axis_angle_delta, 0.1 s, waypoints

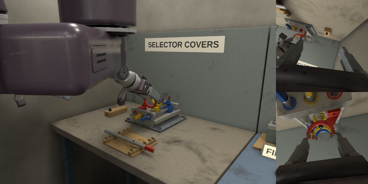R 564 -253 125, 67 -48 -57, 59 81 1, 70. L 471 92 145, 54 -66 -53, 72 69 -12, 94. Camera -311 -296 345, 97 10 -22, 11 -99 -1

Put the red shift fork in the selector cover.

right position: -0.1 0.0 -0.6; rotation: -0.56 -0.83 -0.06 0.1; gripper: 6.1
left position: 0.0 0.0 0.0; rotation: 0.54 -0.21 0.82 0.2
